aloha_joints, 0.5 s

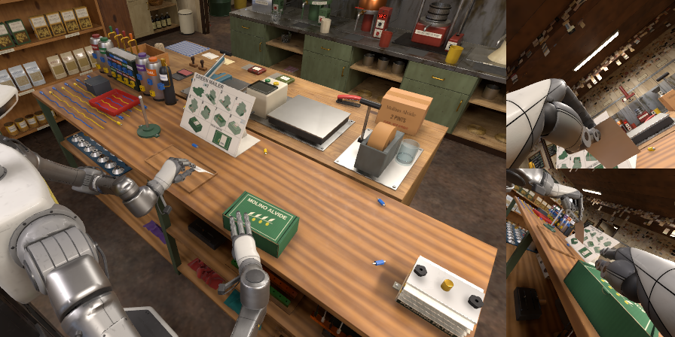R joints -11 70 -20 109 -36 26 86, 475 -324 73, 33 41 -85, 54 66 53, 38, tips 30 105 101, 29 152 109, 5 166 110, -19 156 105. L joints 33 20 -60 130 123 91 -119, 567 -3 185, 88 9 -47, -47 -5 -88, 0, tips 18 -45 133, 18 -56 135, 7 -48 68, -11 -47 60. Torso joints 766. Base. Camera 57 -743 935, 57 49 -65, 65 -76 0
[0.568, 0.349, -1.052, 2.271, 2.153, 1.593, -2.083, 0.00, 0.018, -0.045, 0.133, 0.018, -0.056, 0.135, 0.007, -0.048, 0.068, -0.011, -0.047, 0.060, -0.187, 1.218, -0.348, 1.897, -0.636, 0.456, 1.500, 0.37, 0.030, 0.105, 0.101, 0.029, 0.152, 0.109, 0.005, 0.166, 0.110, -0.019, 0.156, 0.105, 0.766, 0.000, 0.000, 0.000]

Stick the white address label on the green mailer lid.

[0.567, 0.351, -1.051, 2.272, 2.153, 1.592, -2.082, 0.00, 0.017, -0.059, 0.128, 0.021, -0.040, 0.128, 0.007, -0.048, 0.068, -0.011, -0.047, 0.060, -0.187, 1.219, -0.350, 1.899, -0.637, 0.453, 1.502, 0.36, 0.031, 0.104, 0.102, 0.028, 0.154, 0.104, 0.005, 0.166, 0.110, -0.019, 0.157, 0.105, 0.766, -0.004, -0.110, -0.002]
